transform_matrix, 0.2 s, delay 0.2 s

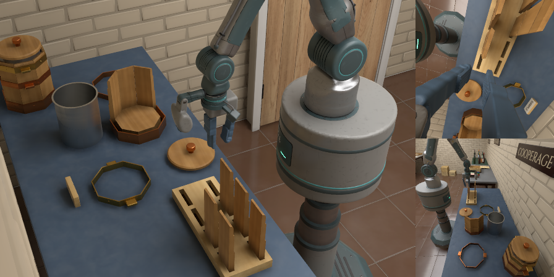R 401 122 238, 1 -1 -100, 95 30 1, 27. Base. Camera 607 1327 1247, -12 -77 -63, -99 16 -1
matrix: -0.301 0.954 0.010 0.401 0.954 0.301 -0.013 0.122 -0.016 0.006 -1.000 0.238; gripper: 0.027
base: 0.000 0.000 0.000

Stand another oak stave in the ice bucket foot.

matrix: -0.274 0.962 0.002 0.385 0.962 0.274 -0.003 0.174 -0.003 0.001 -1.000 0.227
